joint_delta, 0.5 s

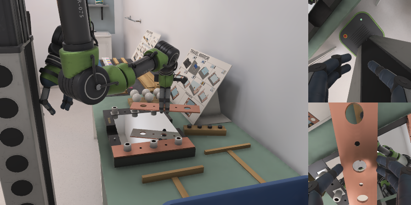R joints -34 -3 104 22 -68 143, 410 44 107, 1 -1 -100, -37 -93 1, 64, tips 0 -41 145, 12 40 147, -12 40 147. L joints -99 -32 134 24 -72 139, 7 2 151, 4 0 -100, -75 -66 -3, 33, tips 0 25 145, 12 -24 147, -12 -24 146. Torso joints 717. Base. Camera 90 -870 505, 27 89 -37, 96 -28 3

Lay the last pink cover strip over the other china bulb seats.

R315548433512514484486t500523496i500480497m500480497 L500500500500500500499t500500500i500499500m500500500 B500500500
